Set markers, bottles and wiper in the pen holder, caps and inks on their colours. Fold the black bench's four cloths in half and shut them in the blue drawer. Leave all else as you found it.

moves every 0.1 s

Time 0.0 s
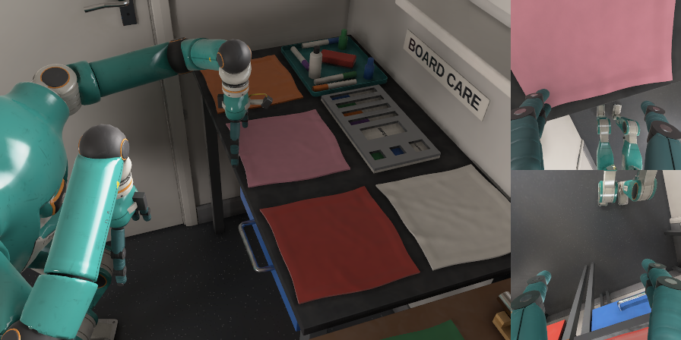C543 R443680394500600500507500600126t500425646i512574647m488574647e427657330 L488694486501600500494500400126t500575645i512426647m488426647e450667542

hold
R500498500 L500497500
R499492500e498492500 L500491500e499491499
R499484500e497484500 L499484500e497483499
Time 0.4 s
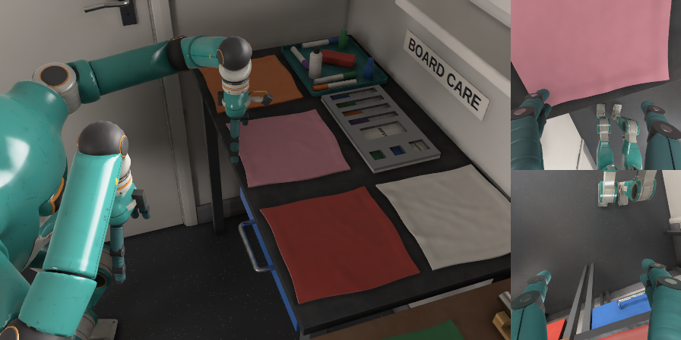C543 R443677394500600500507500600126t500425646i512574647m488574647e426655330 L489690486501600500494500400126t500575645i512426647m488426647e450666542

R499478500500500499500e496478501 L499478500500500499500e496477499
R500474501e497476502 L500474500e497475498
R500475500e498477502 L500475500e498477498
R500480500e498481501 L500480500e498481498
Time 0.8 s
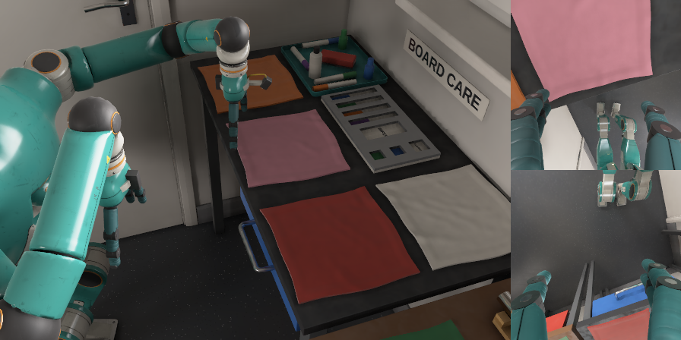C543 R442666394501600500507500600126t500425646i512574647m488574647e425645331 L488680486502600500494500400126t500575645i512426647m488426647e449655541

R500481500e497481501 L500481500e497480499
R501480500e497480501 L501480500e497478499
R500482500e497481501 L500481500e497480499
R500480500e497480501 L500480500e497479499
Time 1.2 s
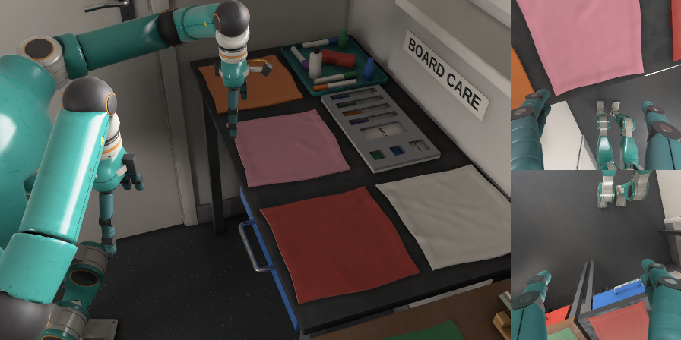C543 R442658394501600500507500600126t500425646i512574647m488574647e424637331 L488671486502600500494500400126t500575645i512426647m488426647e447646540

R500480500e497480501 L500481500e497479499
R500481500e497480501 L500482500e497479499
R501484500e496481500 L501485500e496479500
R501491500500500501500e497487499 L501492500e497486500
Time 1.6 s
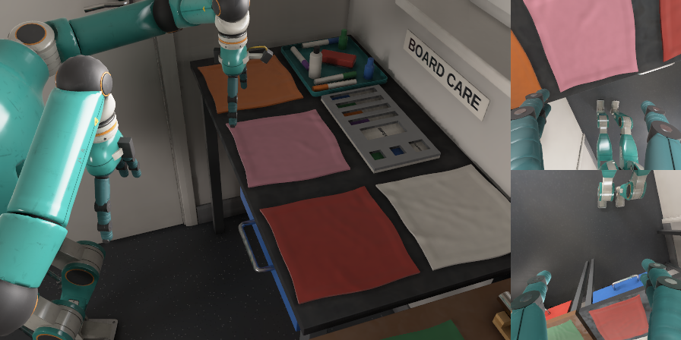C543 R443650394501600500507500600126t500425646i512574647m488574647e422628332 L488663486502600500494500400126t500575645i512426647m488426647e446636540

R501498500 L500498500500500501500e499494500
hold
R500500500 L500500500
hold
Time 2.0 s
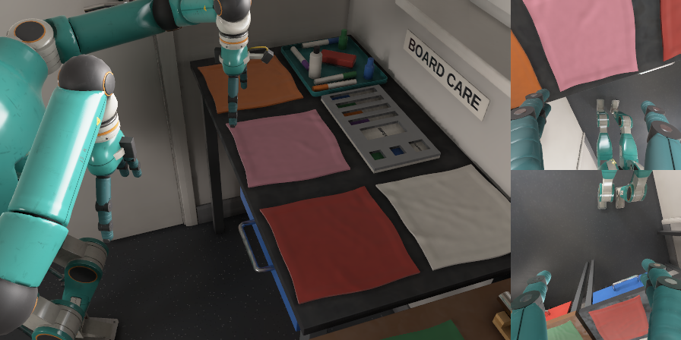C543 R443650394500600500507500600126t500425646i512574647m488574647e422627332 L488664486501600500494500400126t500575645i512426647m488426647e446635540

hold
B501500500
B507501500
B516502500
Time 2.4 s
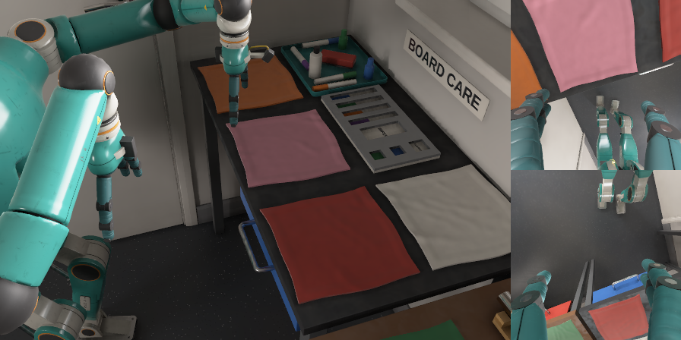C543 R444650394500600500507500600126t500425646i512574647m488574647e423627332 L490663486501600500494500400126t500575645i512426647m488426647e447635540

B527504500
B537505500
B545506500
B551507500
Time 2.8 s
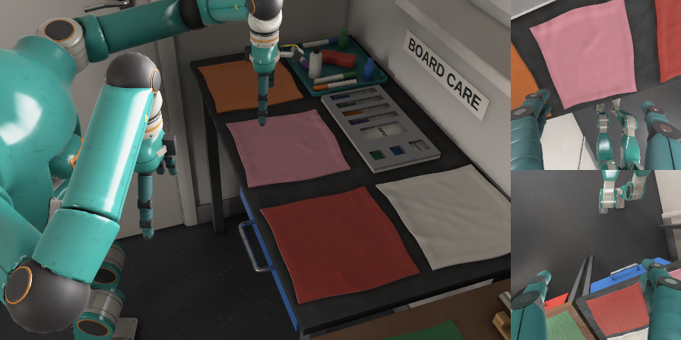C543 R462650396500600500507500600126t500425646i512574647m488574647e439627333 L508664487501600500494500400126t500575645i512426647m488426647e462635541

B557509500
B561509500
B565509500
B566509500
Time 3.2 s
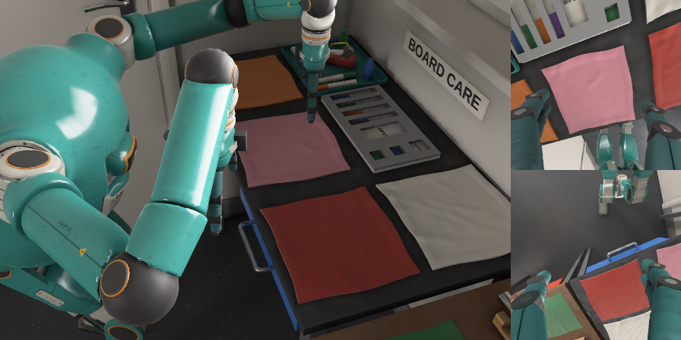C543 R490650398500600500507500600126t500425646i512574647m488574647e466627335 L536664490501600500494500400126t500575645i512426647m488426647e489635543

B565509500
B563509500
B559509500
B554508500
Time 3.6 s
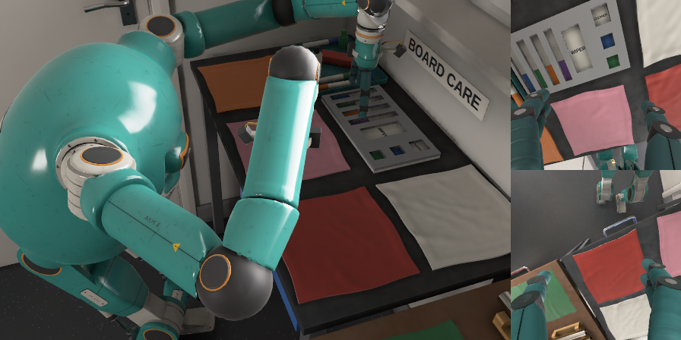C543 R518650400500600500507500600126t500425646i512574647m488574647e494627337 L563664492501600500494500400126t500575645i512426647m488426647e517635546

B547506500
B539505500
B531504500
B521503500
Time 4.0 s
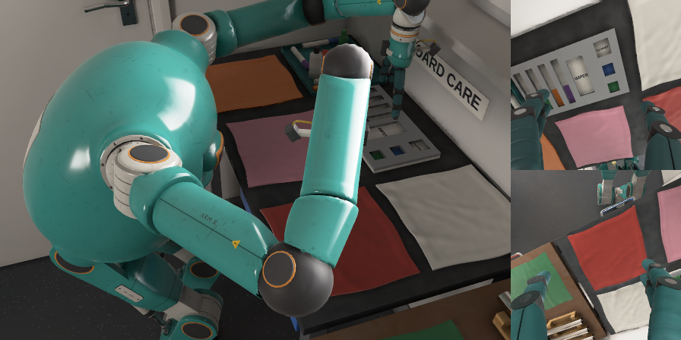C543 R534650401500600500507500600126t500425646i512574647m488574647e512627339 L580664493500600500494500400126t500575645i512426647m488426647e536635547

B511502500
hold
hold
hold
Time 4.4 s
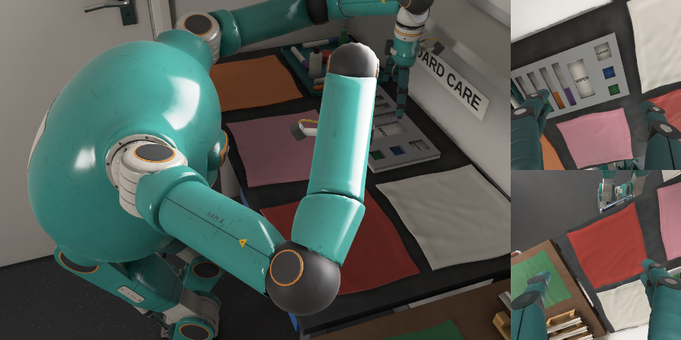C543 R535650401500600500507500600126t500425646i512574647m488574647e515627339 L581663493501600500494500400126t500575645i512426647m488426647e538635547

hold
hold
hold
hold
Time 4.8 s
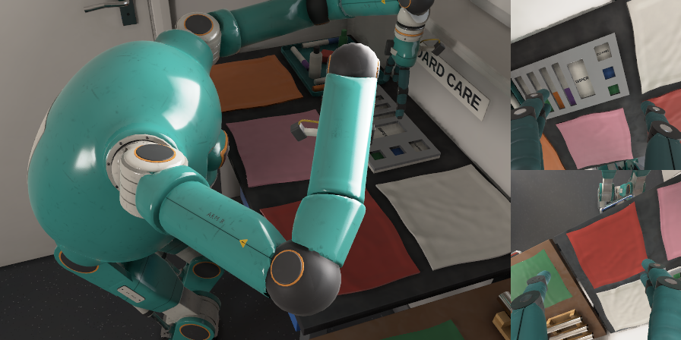C543 R535650401500600500507500600126t500425646i512574647m488574647e515627339 L581664493501600500494500400126t500575645i512426647m488426647e538635547

R499504497 L495500509500499499500t500499500i500501500m500501500e494496512
R498509493500499500500e490498491 L491501520500497498500t500495502i500504502m500504502e488490523
R496512491e484494487 L487501527500496498500t500497500i500503500m500503500e480486533
R496513490500498500500e482492487 L485500531500496497500t500495502i500504501m500504501e476482536
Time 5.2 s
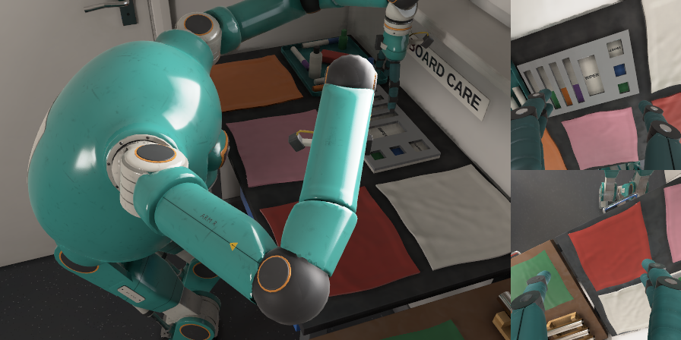C543 R535654398500600500506500600126t500425646i512574647m488574647e511626335 L577664502504600501498501400125t500572646i512429647m488429647e533631556

R496515489e481494486 L484501534500496497500t500488504i500509503m500509503e470481534
R496515488500499500500e481495487 L484502534500496498500t500497499i500503499m500503499e469486533
R496514488500498500500e483498488 L483501534500495498500t500500498e469492530
R496514489 L484501533501495497500t500500497i500502498m500502498
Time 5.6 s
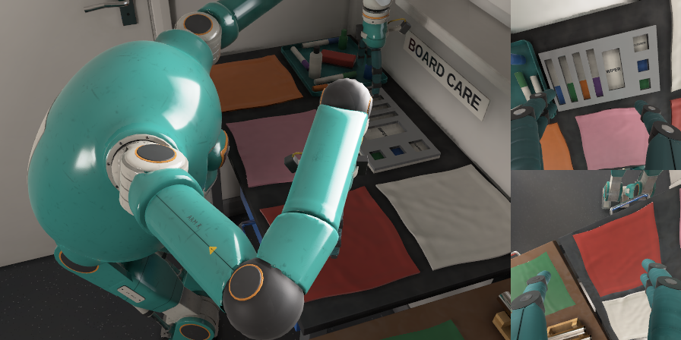C543 R533661393500600500503500600126t500425646i512574647m488574647e503624329 L569664517509600501505501400116t500567646i512434647m488434647e520625571

R496515488500499500500 L485502534501496497500t500499499
R497515488500499500500 L484502534500496498500t500497499i500504499m500504499
R496514489500498500500 L484501533500496497500t500497500i500504500m500504500
R496514489 L484501534501495497500t500497500i500504500m500504500
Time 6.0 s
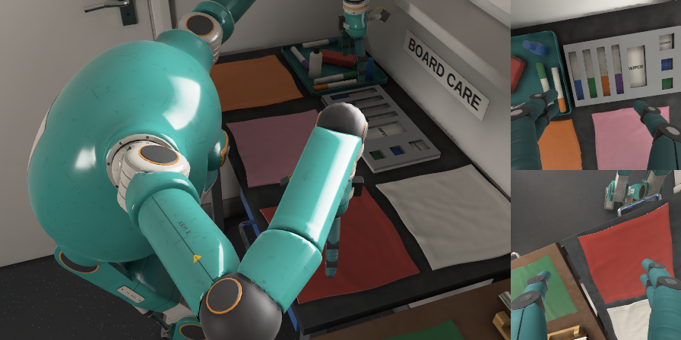C543 R531667388500600500501500600126t500425646i512574647m488574647e496626325 L562665532513599503512501401108t500563646i512439647m488439647e504623581

R496515488500499500500 L484501534501495498500t500497500i500505500m500505500
R496515488500498500500 L484501534500496497500t500493500
R496514489 L484501534500496497500t500492500i500504500m500504500
R496514489500499500500 L484501533500495497500i500505500m500505500
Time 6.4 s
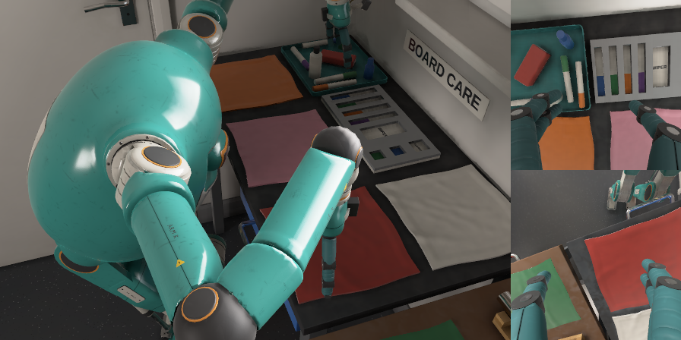C543 R530674383500600500499500600126t500425646i512574647m488574647e489626322 L555666547517598504519501402096t500556646i512443647m488443647e486618587

R497515489500498500500 L485501533500495497500t500494500i500505500m500505500
R497515489 L485501534501496497500i500505500m500505500
R496515488500499501500 L484502534501496497500t500495500i500505500m500505500e462492501
R496514489 L484501532500495497500i500505500m500505500e465493499
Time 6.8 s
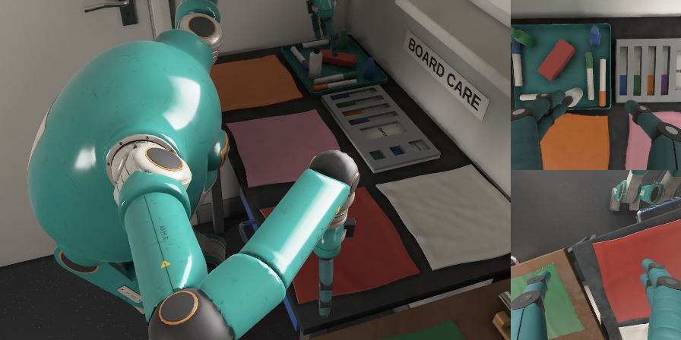C543 R528681377500600500497500600126t500425646i512574647m488574647e483626319 L548666562522597506525501403085t500551646i512449647m488449647e468612588

R497513490500498500500 L486501530500496498500t500499500i500505500m500505500
R497512491 L487501528500496498500t500499500i500505500m500505500
R497509493 L490501521500497498500t500498500i500504500m500504500
R498506495 L493500515t500497500
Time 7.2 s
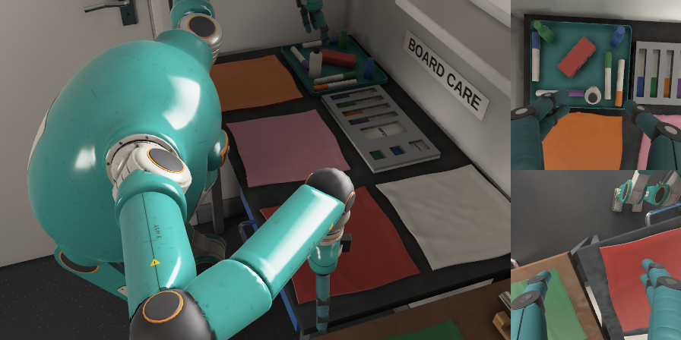C543 R527685374500600500495500600126t500425646i512574647m488574647e478624318 L542667573524597507530500405078t500549646i512454647m488454647e456609586

L497500508501499500500t500497500
R500501499500499500500 Lt500499500i500502500m500502500
Lt500493500i500507500m500507500
Lt500498500i500501500m500501500
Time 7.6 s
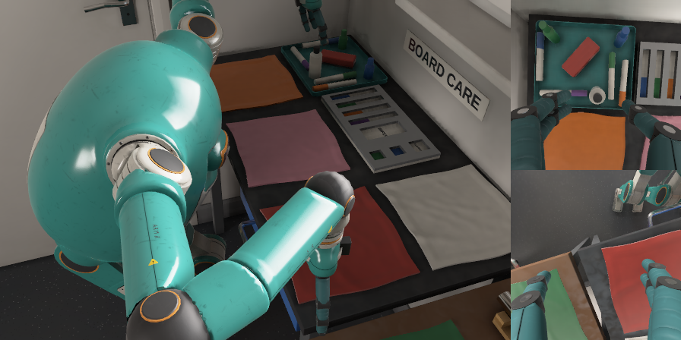C543 R527686373500600500495500600126t500425646i512574647m488574647e477624318 L542667574524597508531500405070t500545646i512458647m488458647e455609586

L500501500t500496500i500504500m500504500
L500506500t500499500i500499500m500499500
L501512500t500498500i500501500m500501500
L501518500t500497500i500503500m500503500
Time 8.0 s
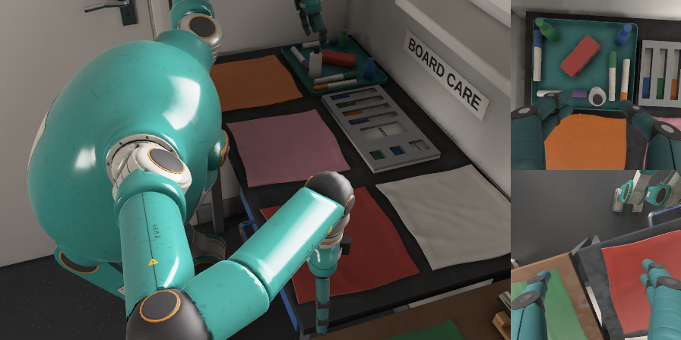C543 R527686373500600500495500600126t500425646i512574647m488574647e477624318 L542670574524597508531501405067t500543646i512459647m488459647e455609586

L500522500
L501522500t500495499i500504500m500504500
L501522500t500488498i500509499m500509499
L500521500t500498500i500502500m500502500
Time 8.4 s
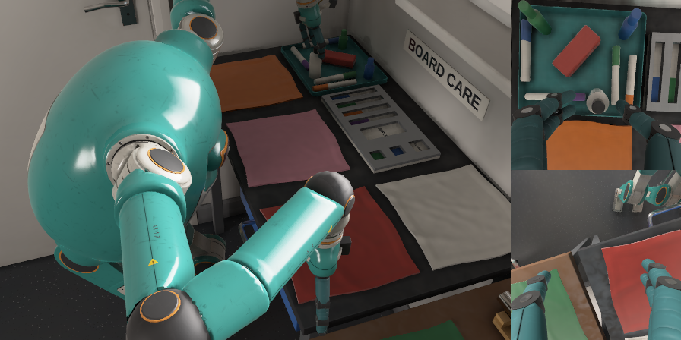C543 R527686373500600500495500600126t500425646i512574647m488574647e477624318 L543680574524597508531501405053t500535645i512465646m488465646e457609586

L500518500t500493499i500507499m500507499e503504502
L501514500t500503501i500498501m500498501
L501510500
L500505500
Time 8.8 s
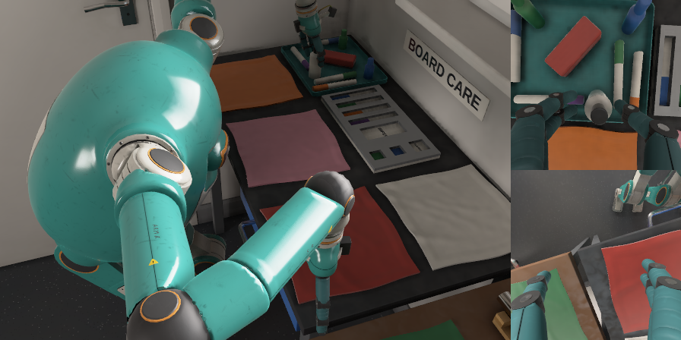C543 R527686373500600500495500600126t500425646i512574647m488574647e477624318 L543686574524597508531501405054t500536646i512465647m488465647e459610587

Li500499500m500499500
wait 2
Lt500495500i500505500m500505500
hold
Lt500495500i500505500m500505500
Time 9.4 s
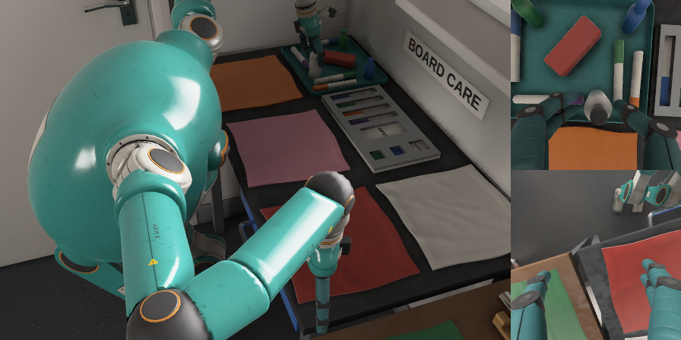C543 R527686373500600500495500600126t500425646i512574647m488574647e477624318 L543686574524597508531501405049t500534646i512467647m488467647e459610587

Lt500494500i500506500m500506500
Lt500495500i500506500m500506500
Lt500494500i500506500m500506500
Lt500494500i500506500m500506500
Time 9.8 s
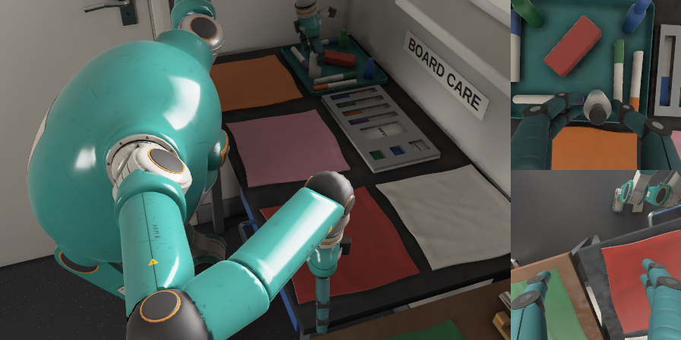C543 R527686373500600500495500600126t500425646i512574647m488574647e477624318 L543686574524597508531501405037t500528646i512474647m488474647e459610587

Lt500494500i500506500m500506500
Lt500494500i500506500m500506500
Lt500500499i500506500m500501500
Lt500496499i500502499m500503499
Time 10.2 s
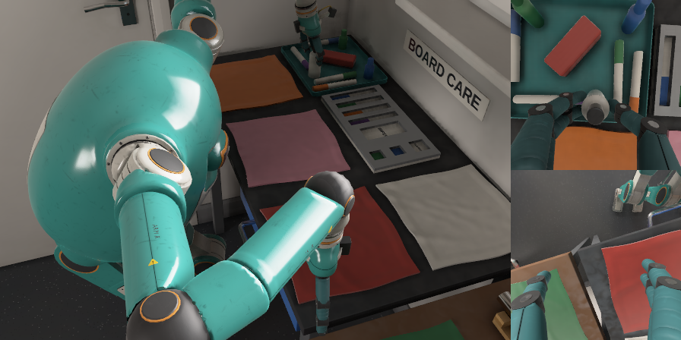C543 R527686373500600500495500600126t500425646i512574647m488574647e477624318 L543686574524597508531501405030t500525646i512479647m488477648e459610587

Lt500491497i500505498m500507498
Lt500485496i500508497m500510497
Lt500484495i500510497m500511497
Lm500512496
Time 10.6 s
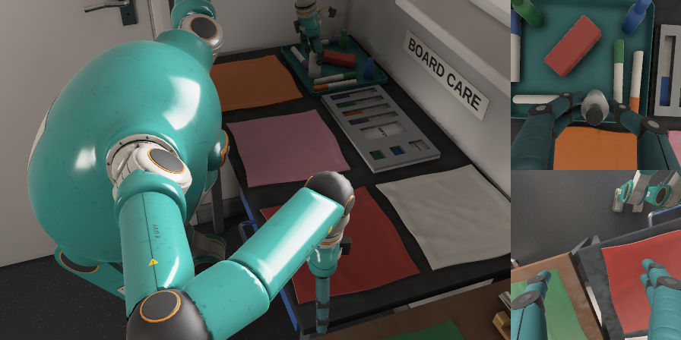C543 R527686373500600500495500600126t500425646i512574647m488574647e477624318 L543686574524597508531501405028t500523646i512479647m488477647e459610587

hold
hold
L500493500
L500485500
L500478500
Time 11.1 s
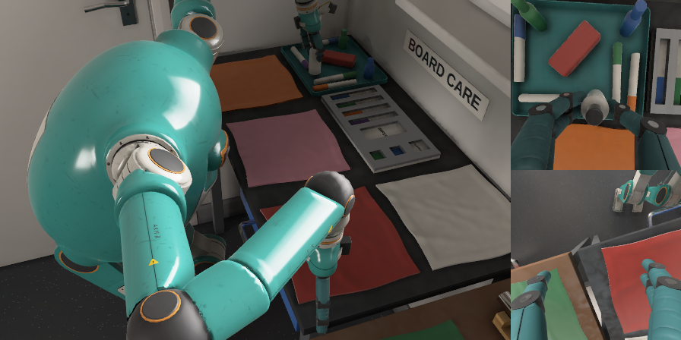C543 R527686373500600500495500600126t500425646i512574647m488574647e477624318 L543682574524597508531501405028t500523646i512479647m488477647e458609587

L502475498
L507477490
L512481482
R501500500 L517488475
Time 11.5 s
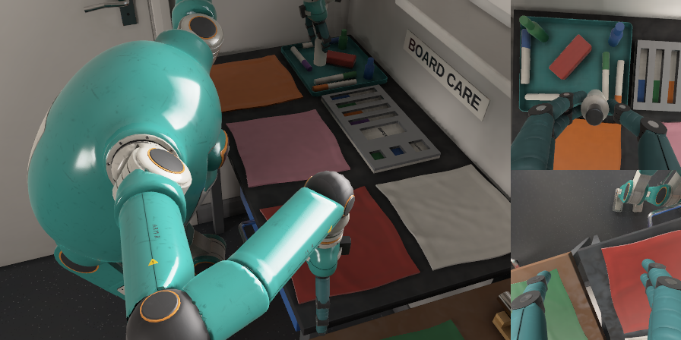C543 R527686373500600500495500600126t500425646i512574647m488574647e477624318 L547672569524597508531500405028t500523646i512479647m488477647e460610587

L520495469
L521499467
L521500468
L521500469
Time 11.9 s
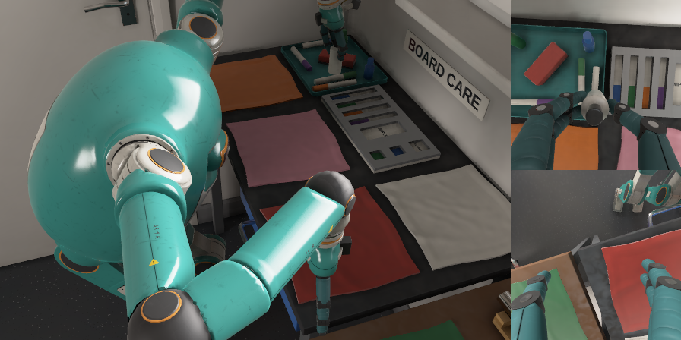C543 R527686373500600500495500600126t500425646i512574647m488574647e477624318 L556672554524597508531500405028t500523646i512479647m488477647e476614588

L520500469
L520500469
L521500469
L521500468
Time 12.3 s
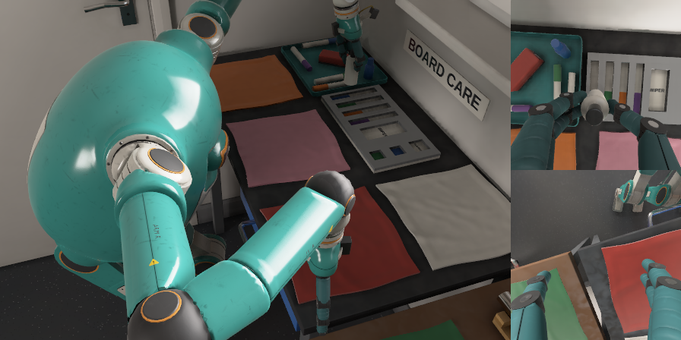C543 R527686373500600500495500600126t500425646i512574647m488574647e477624318 L566672541524597508531500405028t500523646i512479647m488477647e493621586

L521500467e538511485
L521500467e537509482
L521500468e534508481
L521500469
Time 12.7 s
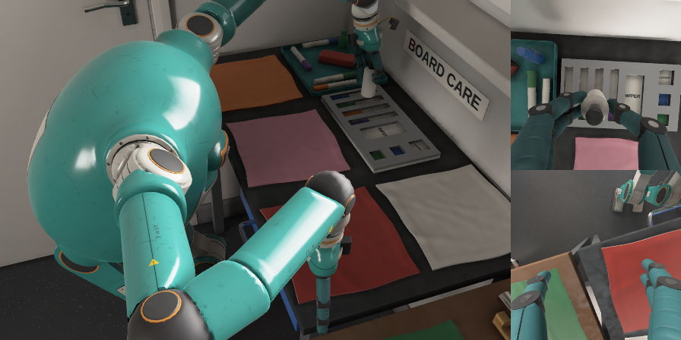C543 R527686373500600500495500600126t500425646i512574647m488574647e477624318 L575672526524597508531500405028t500523646i512479647m488477647e510626578

L520500469
L520500468
L520500468
L521500468
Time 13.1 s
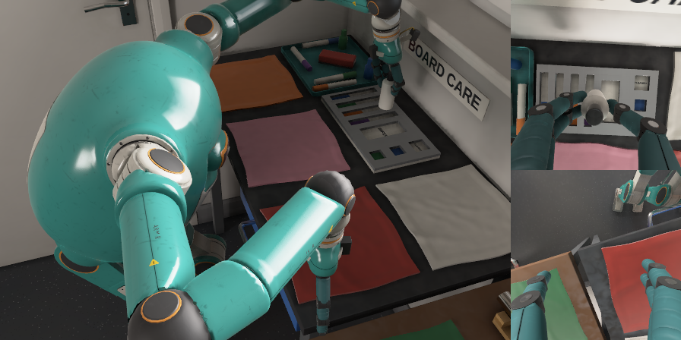C543 R527686373500600500495500600126t500425646i512574647m488574647e477624318 L584672513524597508531500405028t500523646i512479647m488477647e524629567

L521500468
L521500468
L521500468
L521500468
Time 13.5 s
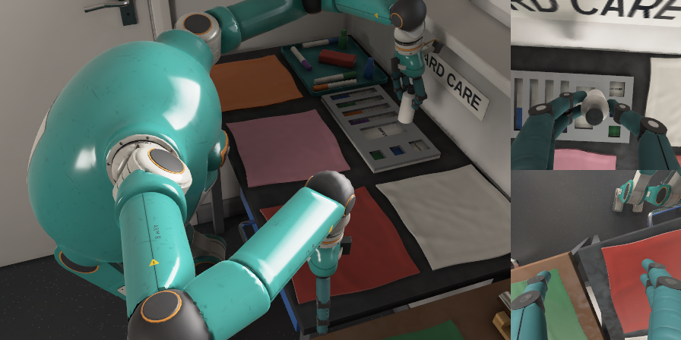C543 R527686373500600500495500600126t500425646i512574647m488574647e477624318 L594672498524597508531500405028t500523646i512479647m488477647e535631554

L520502469
L517506474
L512511480
L507515490
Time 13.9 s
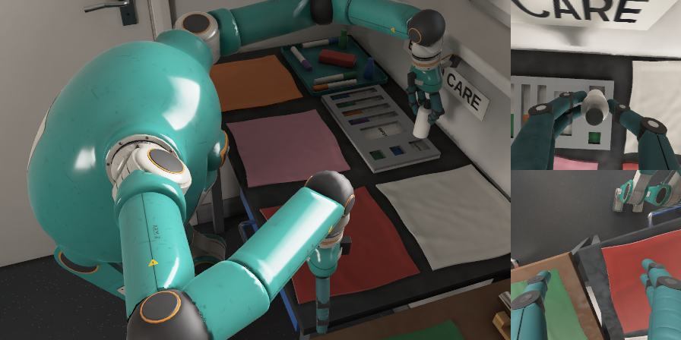C543 R527686373500600500495500600126t500425646i512574647m488574647e477624318 L601675488524597508531500405028t500523646i512479647m488477647e541632542

L504517497
L501514500
L499509500
L499504500
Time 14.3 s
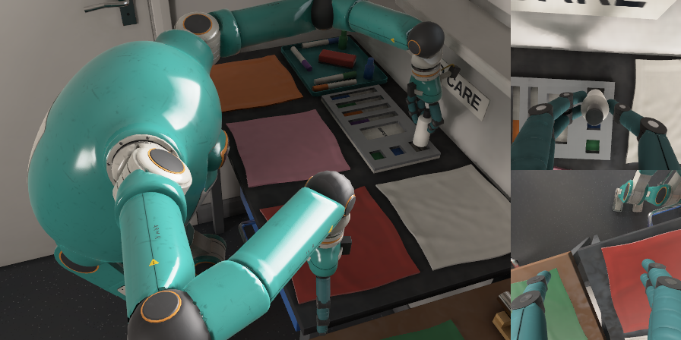C543 R527686373500600500495500600126t500425646i512574647m488574647e477624318 L601681488524597508531500405028t500523646i512479647m488477647e541635541

hold
hold
L500502500
L500505500
L500506500
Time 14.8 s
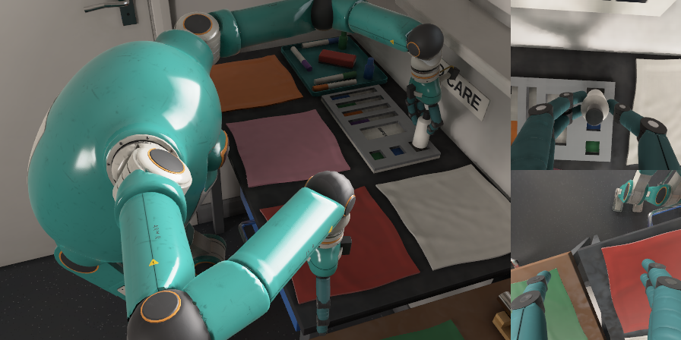C543 R527686373500600500495500600126t500425646i512574647m488574647e477624318 L601682488524597508531500405028t500523646i512479647m488477647e541636541

L500506500
L500506500
L499506500
hold
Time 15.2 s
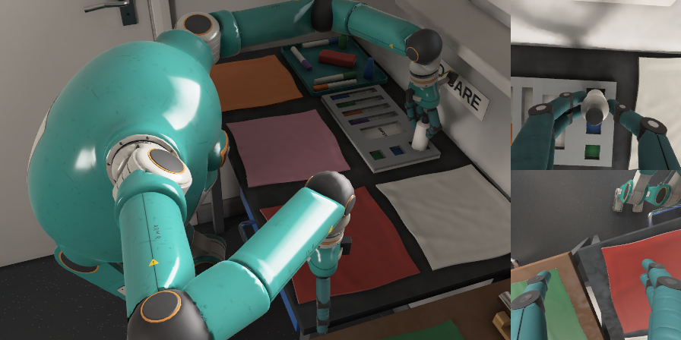C543 R527686373500600500495500600126t500425646i512574647m488574647e477624318 L601685488524597508531500405028t500523646i512479647m488477647e541637542

hold
Lt500489497i500508498m500509498
Lt500496499i500503499m500503499
Lt500501500i500499500m500499500
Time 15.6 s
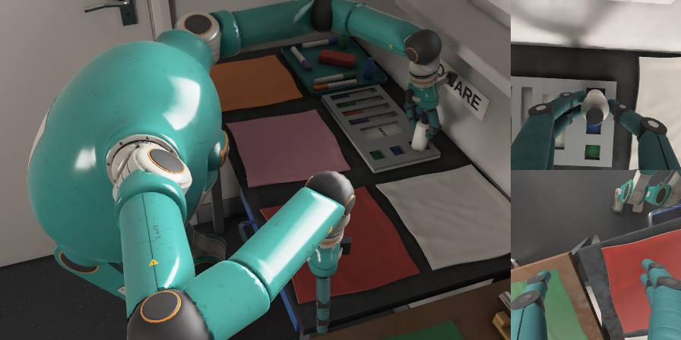C543 R527686373500600500495500600126t500425646i512574647m488574647e477624318 L601685488524597508531500405028t500523646i512479647m488477647e541637542

Lt500502500i500498500m500498500
L501501500t500503500i500497500m500497500
Lt500504500i500496500m500496500
Lt500510500i500489500m500490500
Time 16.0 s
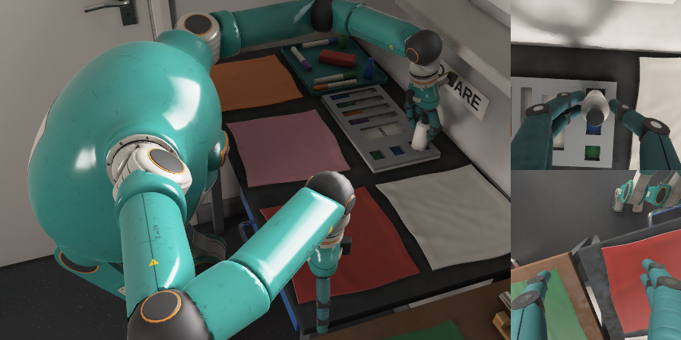C543 R527686373500600500495500600126t500425646i512574647m488574647e477624318 L601685488524597508531500405036t500528646i512475647m488473647e541637542

L500500500t500508500m500492500
hold
Lm500498499
Li500499500
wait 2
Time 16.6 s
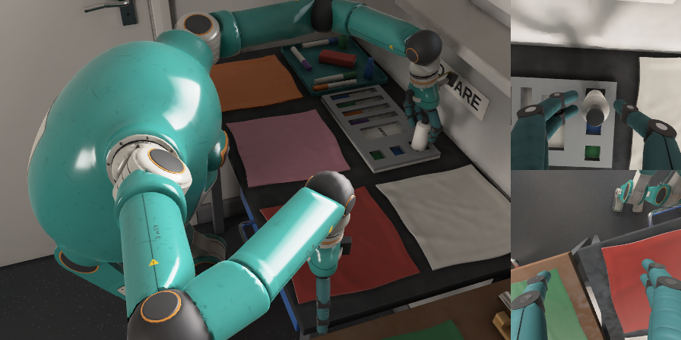C543 R527686373500600500495500600126t500425646i512574647m488574647e477624318 L601685488524597508531500405051t500534646i512467647m488467646e541637542

L499492500
L499483500
L498476499
L498471499
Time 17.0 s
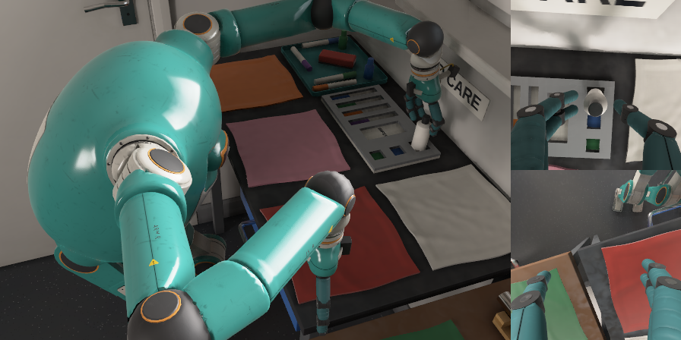C543 R527686373500600500495500600126t500425646i512574647m488574647e477624318 L601679488524597508531500405051t500534646i512467647m488467646e541634541

L498470500
L496471503t500499499i500501499m500501500
L491478513499495501500
L485487523498490502500i500501500m500500501
